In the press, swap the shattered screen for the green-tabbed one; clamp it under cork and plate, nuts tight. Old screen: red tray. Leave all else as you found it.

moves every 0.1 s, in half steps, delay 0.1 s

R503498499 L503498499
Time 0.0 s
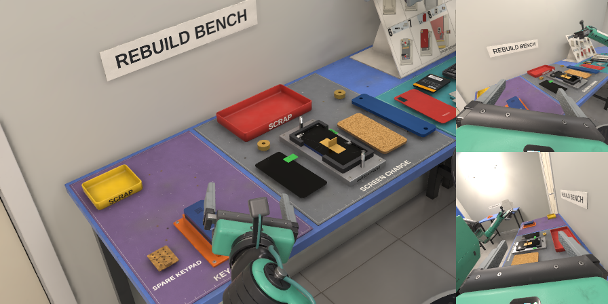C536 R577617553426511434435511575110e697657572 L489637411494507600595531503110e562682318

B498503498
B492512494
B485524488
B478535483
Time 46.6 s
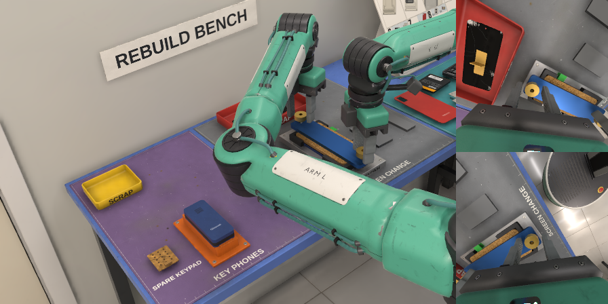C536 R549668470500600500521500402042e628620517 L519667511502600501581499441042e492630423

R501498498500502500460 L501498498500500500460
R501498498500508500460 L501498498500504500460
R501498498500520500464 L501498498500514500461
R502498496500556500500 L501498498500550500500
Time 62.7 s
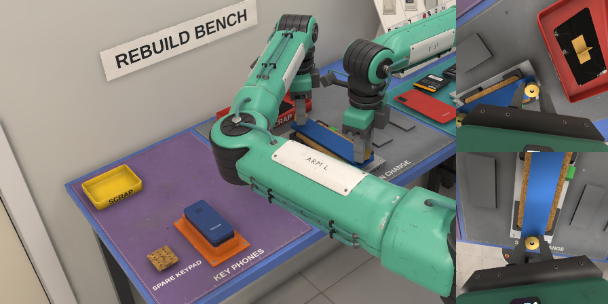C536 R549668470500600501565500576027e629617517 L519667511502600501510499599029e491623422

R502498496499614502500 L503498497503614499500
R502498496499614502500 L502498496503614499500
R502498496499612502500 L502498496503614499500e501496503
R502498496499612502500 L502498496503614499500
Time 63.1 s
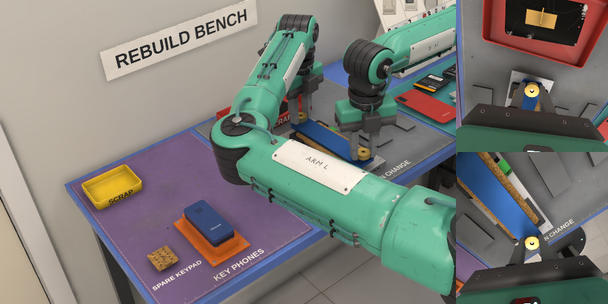C536 R549668470500600501599500513027e629616517 L519667511502600500574499567029e491623422

R502498496499606502500 L502498496503604499500
R502498496499568502500e504496502 L502498496501566498500
R502498496499524502500 L502498496501526498500
hold
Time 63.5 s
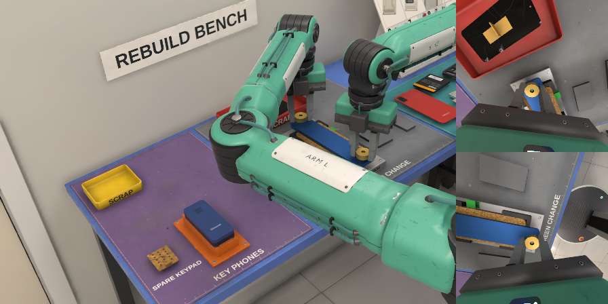C536 R549668470500600500584500445027e629615517 L520667511501600501600499502029e491622422

hold
R502498496500492500515 L502498496500492500513
R500496496500480500500 L502498496500480500500
R499496497500444500500 L501498498498444499500
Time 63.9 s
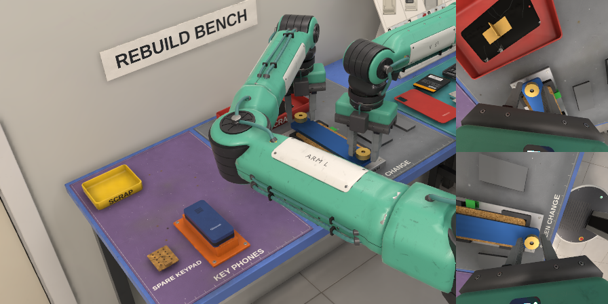C536 R550668470500600500585500448042e629615517 L520668511501600501600499505042e490622422

R501498498500408500500 L501498498498406499500
R503500499500390500500 L501498498500390500500e503506503
R503500499500386500500 L501498498500388500500
R501498498502386501500 L501498498498386499500e505504504
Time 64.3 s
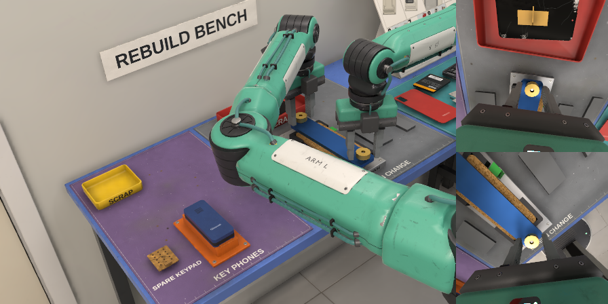C536 R549668470500600500599500512042e629616517 L519668511501600501576498565042e491623422

R501498498502386501500 L501498498498386499500
R501498498500386500500 L501498498500386500500
R501500498500388500500 L501500498500386500500e504504506
R500498500500388500500 L501498498498388499500
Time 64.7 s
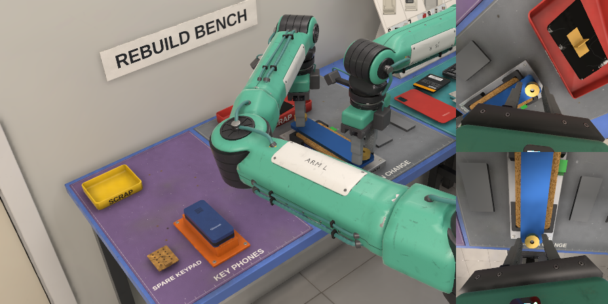C536 R549668470500600500557500582042e629617517 L520668510502600501501499600042e491625422

R501498498500386500500 L501496498498388499500
R501498498500386500500 L503498499498386499500
R501498498500388500500 L501498498497386501500e506506505
R501498498502388501500 L501498498497386501500
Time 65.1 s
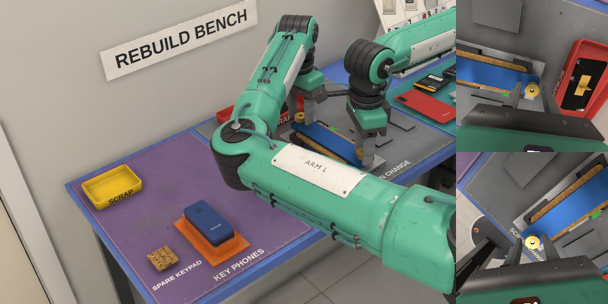C536 R549668470499600500478500598042e629618517 L520668511502600501427501568042e491626422

R501498498502386501500 L501498498500388500500e503504503
R501500498501386498500 L501500498500388500500
R501498498501388498500 L501498498500386500500
R501498498500386500500 L501498498498386499500e505506504
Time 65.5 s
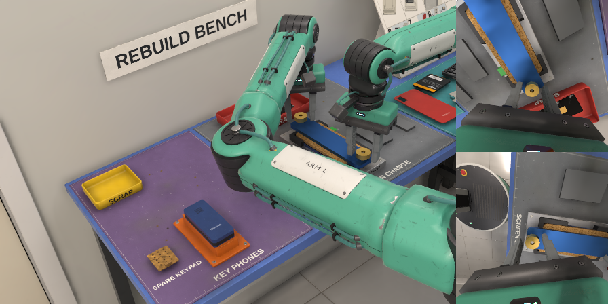C536 R549668470500600500413500549042e628618517 L519668511502600501400502492042e491627422

R503498499500386500500 L503498499498386499500
R503498499500386500500 L503496499498386499500
R501498498500388500500 L502498496500388500500e502508501
R501500498502388501500 L499498497500388500500
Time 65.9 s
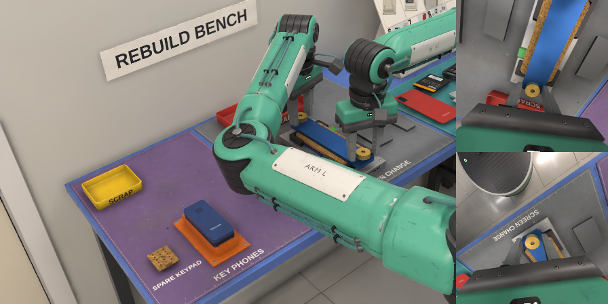C536 R550668470499600500405499468042e629619517 L520668511502600501440502420042e492628423

R501500498503386499500 L501498498500386500500
R501498498501386498500e497498501 L503498499498386499500
R501498498500386500500 L503498499498386499500
R500498500500388500500 L501498498498388499500e505506504
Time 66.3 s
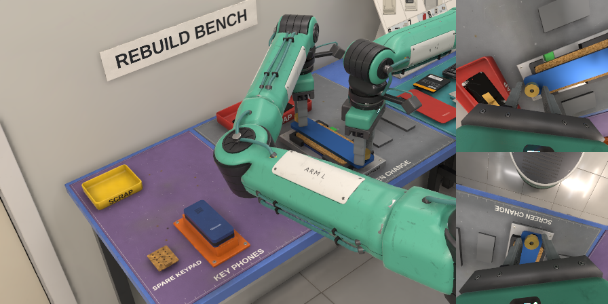C536 R549668470500600500460500408042e628619517 L519667511502600501519500402042e492630423

R501500498501394498500 L502498496500394500500
R501498498500432500500 L501496498500432500500
L501498498500476500500
R503498499502496501500
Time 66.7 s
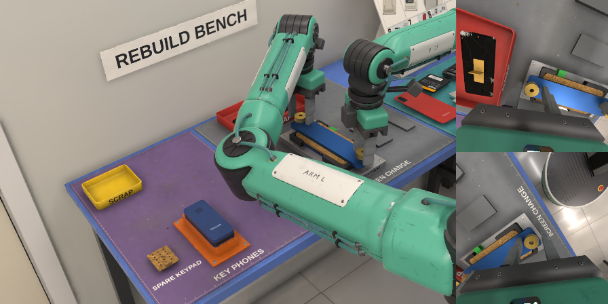C536 R549668470500600500519500402042e628619517 L519667510502600501571499429042e492632423

R501498498
R501498498500502500460 L501498498500502500460
R501498498500504500460 L501498498500506500460
R501498498500514500466 L501498498500518500461
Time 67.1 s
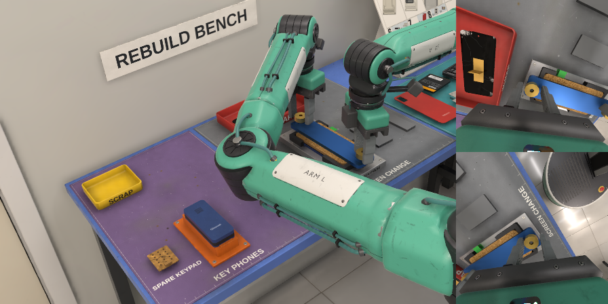C536 R549668470499600500520500402027e629619517 L519668511502600501571499430030e492632423

R502498496500550500500 L503498499500556500500
R502498496500590500500 L503498499502592501500
R502498496500610500500e500496500 L503498499502610501500e501488503
R502498496499614502500 L501498498502614501500
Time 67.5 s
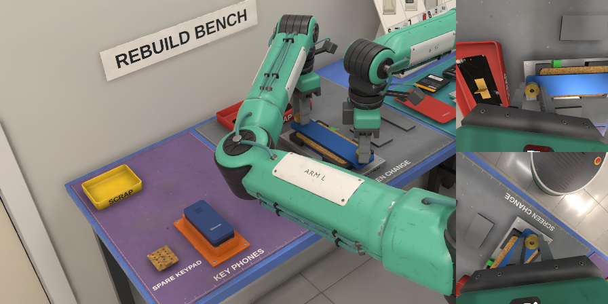C536 R549668470500600501475500403027e629619517 L519668511502600501531500405029e492631423

R502498496499612502500 L501498498502614501500
R502498496499614502500 L501498498502614501500e499488502
R501498498499614502500 L501498498503614499500
R501498498499612502500e504496502 L501498498503612499500
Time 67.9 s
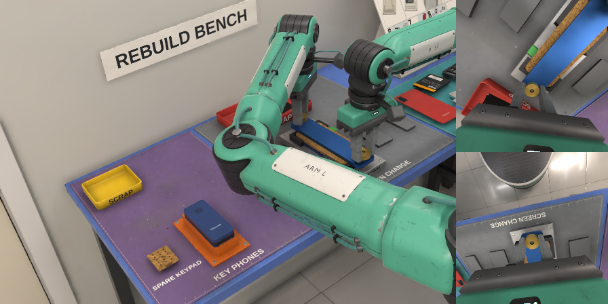C536 R549668470500600501411500454027e628619517 L519668511502600500450501414029e492629423

R501498498499612502500 L501498498503612499500
R501498498499612502500 L501498498503612499500
R501498498499614502500 L501498498503614499500
R502498496499614502500 L503498499503614499500e500492500
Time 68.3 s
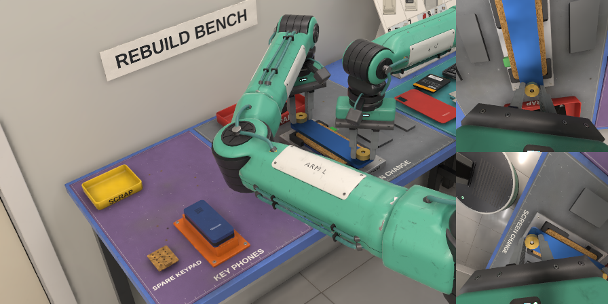C536 R549668470500600500406500534027e628618517 L519668511502600501402502479029e491627423

R502498496501612503500 L503498499503612499500
R502498496501612503500 L501498498502614501500
R502498496499612502500 L501498498502614501500
R502498496499612502500 L501498498502612501500e501492503
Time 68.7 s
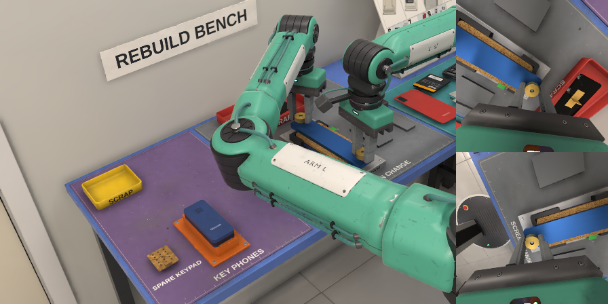C536 R549668470500600500462500593027e628617517 L519668511502600501419501559029e491626422

R502498496499612502500 L501498498502612501500
R502498496499612502500e502496501 L501498498502614501500
R502498496500614500500 L501498498502614501500
R502498496500614500500 L501498498503614499500
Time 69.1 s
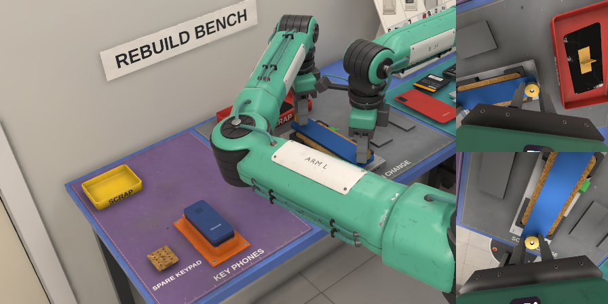C536 R549668470500600500543500590027e629617517 L519668511502600500489500599029e491624422

R502498496499612502500 L501498498503614499500
R502498496499612502500 L501498498503614499500e500496500
R502498496499612502500e502498501 L501498498503614499500
R502498496499612502500 L501498498503612499500
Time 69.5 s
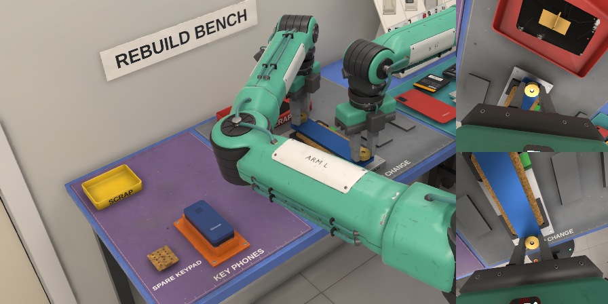C536 R549669470500600500596500529027e629617517 L519668511502600500567499574029e491623422

R502498496499612502500 L501498498503612499500
R502498496499606502500 L501498498503606499500
R502498496499568502500 L501498498503568499500
hold
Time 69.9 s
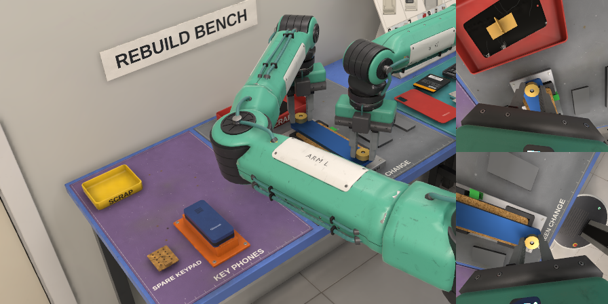C536 R549669470500600500589500454027e629616517 L519668511501600500600499506029e491623422

hold
hold
R502498496500492500515 L502498496501494498513
R502498496500480500500 L502498496501480498500
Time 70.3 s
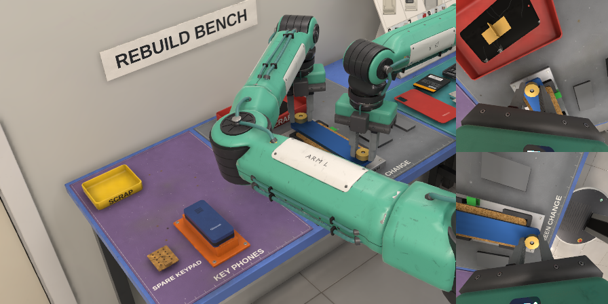C536 R549669470500600500587500450029e629616517 L519668511501600501600499502029e491623422

R499498497500444500500 L501498498500444500500e503498503
R501498498500408500500e502500501 L503498499500408500500
R501498498500390500500 L503498499500392500500
R501498498502388501500 L501496498498388499500
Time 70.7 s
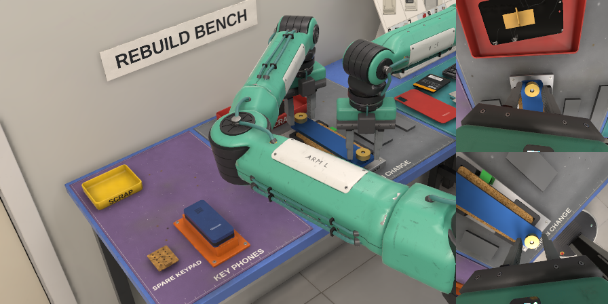C536 R549668470500600500600500497042e628616517 L520668511502600501587498549042e490623422

R501500498500388500500 L501498498498386499500
R501498498500386500500 L503498499498386499500e505506504
R500498500500386500500 L503500499498386499500
R501498498500388500500 L501498498499388502500e506502507
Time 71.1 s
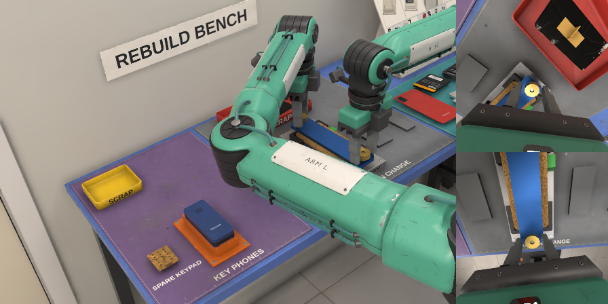C536 R549668470500600500569500572042e628617517 L520668511502600501522499598042e491624422

R501498498500388500500 L501498498499388502500
R501498498500386500500 L501496498500386500500
R501498498502386501500 L501498498498386499500e505506504
R501498498502386501500 L501498498498386499500
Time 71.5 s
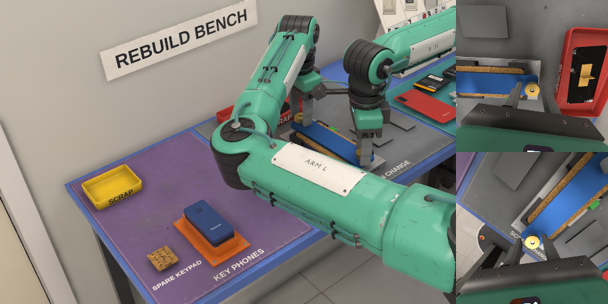C536 R549669470500600500493500600042e628617517 L520668511502600501442500582042e491625422

R503498499500386500500 L503498499498388499500
R503498499500386500500 L502498496498388499500e503502503
R500500500500388500500 L501498498500386500500
R501500498501388498500 L501498498500386500500
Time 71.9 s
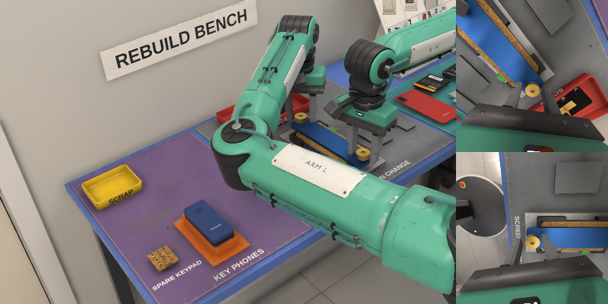C536 R549668470499600500421499562042e629618517 L520668511502600501401502513042e491626423

R501498498501386498500 L501498498498386499500
R501498498500386500500e502498501 L501498498498386499500
R501498498500386500500 L501498498498388499500
R501498498502386501500 L501498498498388499500e504506502
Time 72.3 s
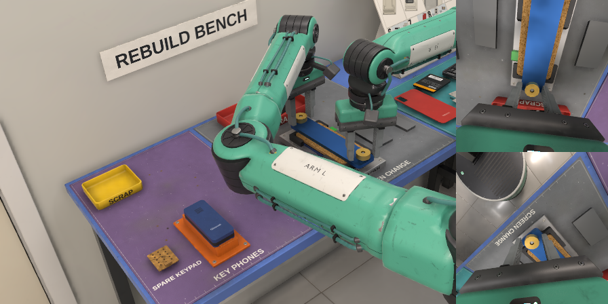C536 R549668470499600500401499483042e629618517 L520668511502600501425502434042e491628423

R501500498500388500500 L501500498499386502500
R501500498501388498500 L501498498499386502500
R501498498501386498500 L503498499498386499500e505510502
R501498498500386500500 L501498498500386500500
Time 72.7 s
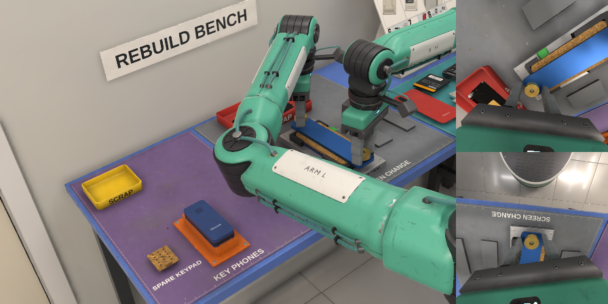C536 R549669470500600500446500416042e628619517 L520668511502600501498501400042e492630423

R503498499500386500500 L501498498500386500500
R503498499502394501500 L503498499500394500500e505512502
R501498498502432501500 L503498499500434500500
L502498496500476500500
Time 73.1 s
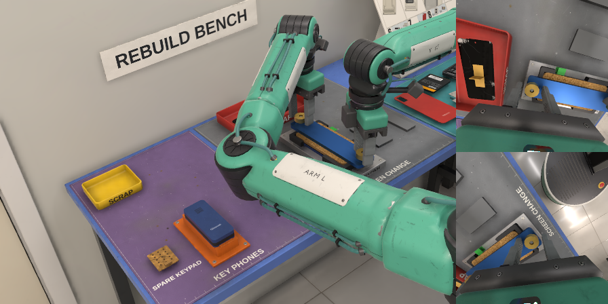C536 R549668470499600500521501402042e629619517 L520668511502600501569500428042e492632423

hold
L501498498
R501498498500500500500
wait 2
L503498499
hold
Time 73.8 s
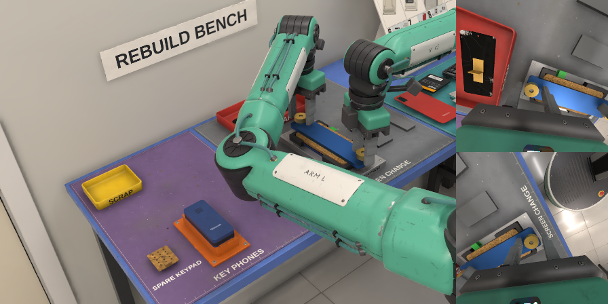C536 R549669470499600500526501403042e628619517 L520668511502600501572499430042e492632423

hold
hold
R501498498500504500460 L501498498500506500460
R501498498500514500460 L501498498500518500460
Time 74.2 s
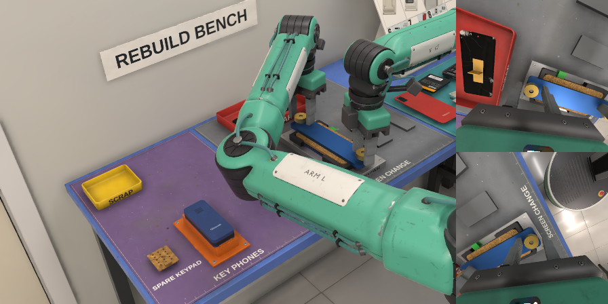C536 R549668470499600500526501403041e628619517 L520668511502600501572499430041e493632423

R501498498500548500468 L501498498500554500468
R502498496500584500500 L502498496502592501500e499490502
R502498496500604500500 L502498496502610501500
R502498496499610502500 L501498498502614501500
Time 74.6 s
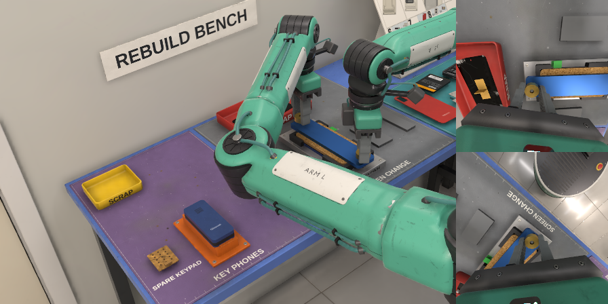C536 R549669470500600501483500401027e628619517 L520668511502600501531500405029e492631423

R502498496499610502500 L501498498502614501500e501492503
R502498496499608502500 L501498498502614501500
R502498496499608502500e502498501 L500498500503612499500
R502498496499608502500 L502498501503612499500
